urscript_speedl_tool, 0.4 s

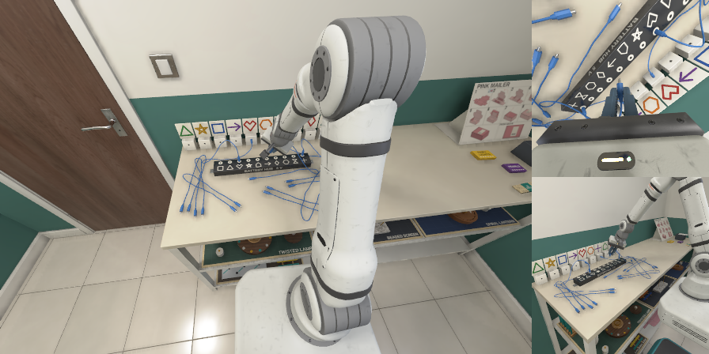R 28 541 614, -14 84 52, -82 -39 42, 10. Base. Camera 687, 0 76 65, 100 0 0

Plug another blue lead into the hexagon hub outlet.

speedl(in_tool([-0.124, -0.063, 0.067, -0.07, -0.61, -0.95]), a=5)
rq_move(255)
set_base([0.000, 0.000, 0.000])
